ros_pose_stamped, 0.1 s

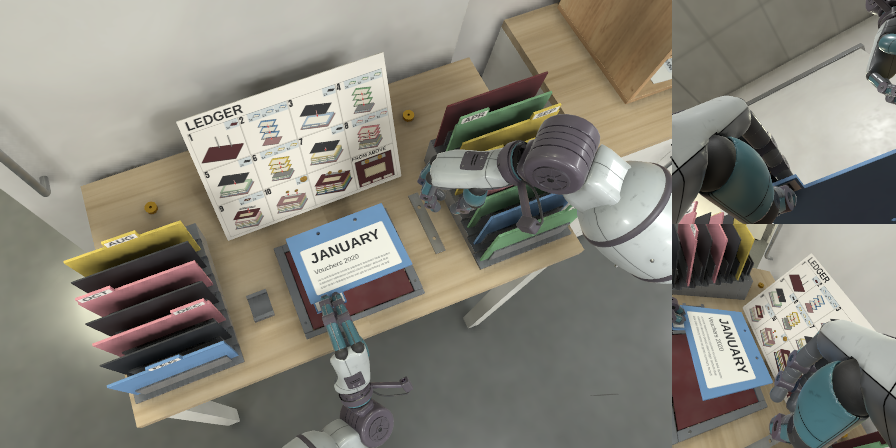R 834 -194 250, -1 -1 -100, 73 69 -2, 13, tips 21 41 153, 34 75 155, 9 75 154. L 767 45 123, 100 -5 8, 8 -14 -99, 0, tips 20 -46 152, 27 -65 152, 6 -67 154. Base. Camera 539 124 1114, 35 -13 -93, -36 -93 -1
right_pose: {position: {x: 0.8342, y: -0.1937, z: 0.2498}, orientation: {x: -0.396, y: -0.918, z: 0.009, w: 0.002}}
right_gripper: {position: 0.0129}
right_thumb: {thumb_x: 0.0211, thumb_y: 0.0414, thumb_z: 0.1532}
right_index: {index_x: 0.0338, index_y: 0.0747, index_z: 0.1545}
right_middle: {middle_x: 0.0089, middle_y: 0.0748, middle_z: 0.1543}
left_pose: {position: {x: 0.7669, y: 0.0448, z: 0.1231}, orientation: {x: -0.499, y: 0.457, z: -0.565, w: 0.472}}
left_gripper: {position: 0.0000}
left_thumb: {thumb_x: 0.0197, thumb_y: -0.0459, thumb_z: 0.1521}
left_index: {index_x: 0.0272, index_y: -0.0647, index_z: 0.1520}
left_middle: {middle_x: 0.0060, middle_y: -0.0671, middle_z: 0.1540}
base: {forward: 0.0000, left: 0.0000, turn_left: 0.000}

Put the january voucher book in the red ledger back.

right_pose: {position: {x: 0.8339, y: -0.1937, z: 0.2498}, orientation: {x: -0.397, y: -0.918, z: 0.008, w: 0.002}}
right_gripper: {position: 0.0130}
right_thumb: {thumb_x: 0.0210, thumb_y: 0.0413, thumb_z: 0.1535}
right_index: {index_x: 0.0334, index_y: 0.0742, index_z: 0.1546}
right_middle: {middle_x: 0.0092, middle_y: 0.0744, middle_z: 0.1548}
left_pose: {position: {x: 0.7666, y: 0.0439, z: 0.1131}, orientation: {x: -0.498, y: 0.456, z: -0.566, w: 0.472}}
left_thumb: {thumb_x: 0.0245, thumb_y: -0.0720, thumb_z: 0.1420}
left_index: {index_x: 0.0294, index_y: -0.0491, index_z: 0.1441}
left_middle: {middle_x: 0.0065, middle_y: -0.0581, middle_z: 0.1496}
base: {forward: 0.0000, left: -0.0001, turn_left: 0.000}
